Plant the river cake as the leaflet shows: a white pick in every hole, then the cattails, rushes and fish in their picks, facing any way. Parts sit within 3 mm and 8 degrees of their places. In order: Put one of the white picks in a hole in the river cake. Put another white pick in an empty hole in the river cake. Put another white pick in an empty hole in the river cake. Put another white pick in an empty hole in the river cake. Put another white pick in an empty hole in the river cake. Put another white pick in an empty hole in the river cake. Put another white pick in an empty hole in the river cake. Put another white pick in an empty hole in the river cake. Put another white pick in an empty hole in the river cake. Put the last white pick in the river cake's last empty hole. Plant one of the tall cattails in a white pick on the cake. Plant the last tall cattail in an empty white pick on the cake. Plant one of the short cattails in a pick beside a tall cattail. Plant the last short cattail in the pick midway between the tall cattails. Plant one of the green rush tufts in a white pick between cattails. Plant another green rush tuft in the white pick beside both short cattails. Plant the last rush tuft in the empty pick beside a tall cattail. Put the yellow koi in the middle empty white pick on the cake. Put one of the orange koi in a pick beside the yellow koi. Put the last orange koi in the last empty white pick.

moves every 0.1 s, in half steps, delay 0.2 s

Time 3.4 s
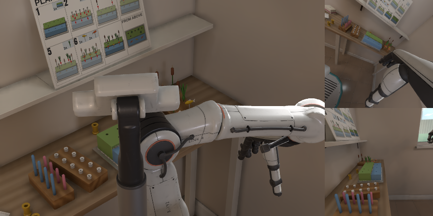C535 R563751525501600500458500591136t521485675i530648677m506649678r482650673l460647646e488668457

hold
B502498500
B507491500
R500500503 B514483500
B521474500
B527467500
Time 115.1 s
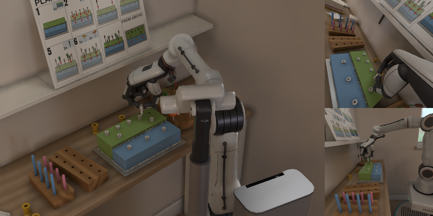C535 R478787654495600501402495520001t524550654i526580656m509564589r486561579l469559572e538722551

R511512531
R505506515
R501502504
hold
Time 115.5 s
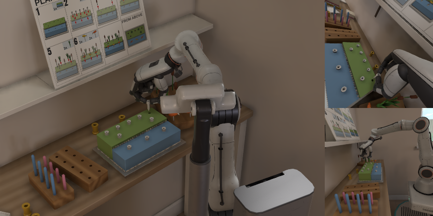C535 R482791665496600500402496520001t524550654i526580656m509564589r486561579l469559572e536724561

hold
R502498499
hold
R503502497501500502500
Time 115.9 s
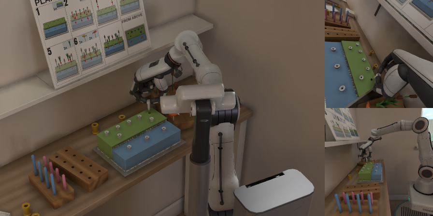C535 R482791666496600501402496520001t524550654i526580656m509564589r486561579l469559572e536724562

R508510493500500506500
R508518493500500506500
R506524498
R502526499
R500528500
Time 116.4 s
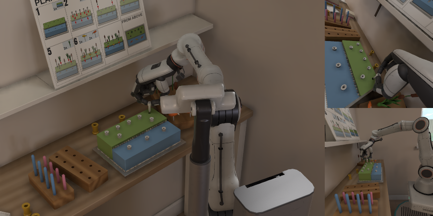C535 R483793665493600501402493520001t524550654i526580656m509564589r486561579l469559572e537724561

R499528498
R500526497
R502516499
hold
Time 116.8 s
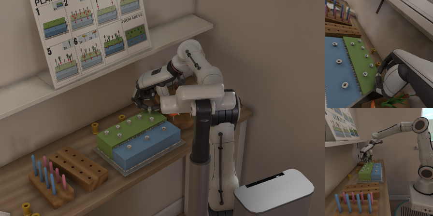C535 R483800665493600501402493520001t524550654i526580656m509564589r486561579l469559572e537724562

hold
hold
hold
hold
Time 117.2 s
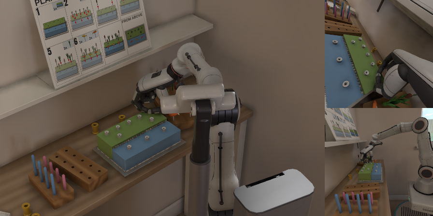C535 R483802665493600501402493520001t524550654i526580656m509564589r486561579l469559572e537724562

Rt500503499i500497499
Rt500500499i500499500
Rt500499500i500501500
Rt500498500i500502500
Rt500498500i500502499
